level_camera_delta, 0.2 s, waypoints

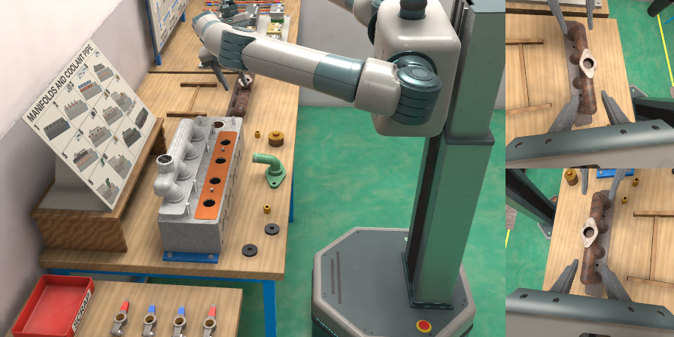R -77 850 1790, 20 92 -32, -96 25 11, 56. L -96 843 1603, 28 93 25, 96 -26 -12, 56. Base. Camera 970, -3 60 80, 100 4 0

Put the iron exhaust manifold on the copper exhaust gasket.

R501509499501500500500 L497516502501499501500 B500500499
